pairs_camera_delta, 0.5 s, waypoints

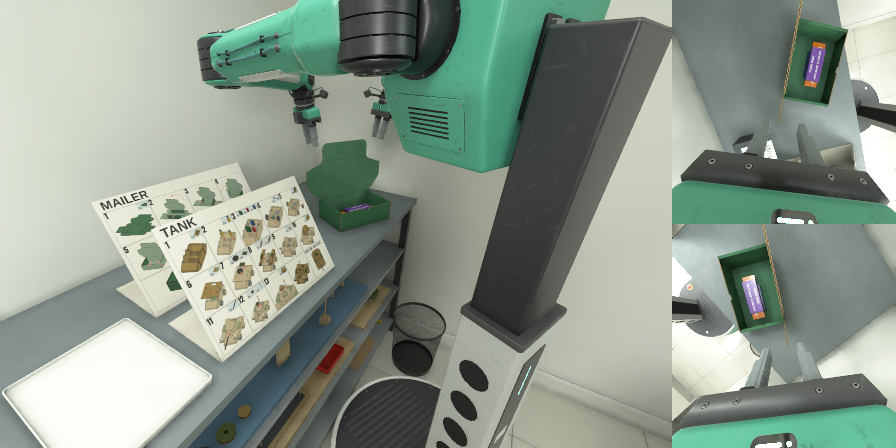R 173 -365 1265, -21 91 36, -50 -41 76, 37. L -87 -297 1115, 14 83 55, 55 39 -74, 39. Base. Camera 547, 3 -89 -45

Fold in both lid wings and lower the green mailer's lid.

R: position x=-7 y=+71 z=+33 rotation rx=-0.7 ry=+2.7 rz=+0.7 | L: position x=+1 y=+68 z=+39 rotation rx=-0.1 ry=-0.3 rz=-0.7
